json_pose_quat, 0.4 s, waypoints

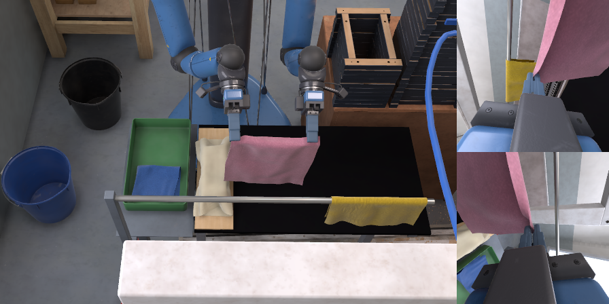R 556 11 328, 91 6 -42, 42 3 91, 7. L 558 222 327, 91 -1 -42, -42 0 -91, 2. Base. Camera 1361 -18 1542, -53 1 -85, 0 100 1
{"right": {"position": [0.556, 0.011, 0.328], "rotation": [0.370, 0.577, 0.613, 0.393], "gripper": 0.007}, "left": {"position": [0.558, 0.222, 0.327], "rotation": [0.378, -0.593, 0.597, -0.385], "gripper": 0.002}, "base": [0.000, 0.000, 0.000]}

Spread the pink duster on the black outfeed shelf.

{"right": {"position": [0.595, 0.032, 0.316], "rotation": [0.375, 0.570, 0.613, 0.399]}, "left": {"position": [0.595, 0.242, 0.315], "rotation": [0.384, -0.589, 0.595, -0.389], "gripper": 0.000}}
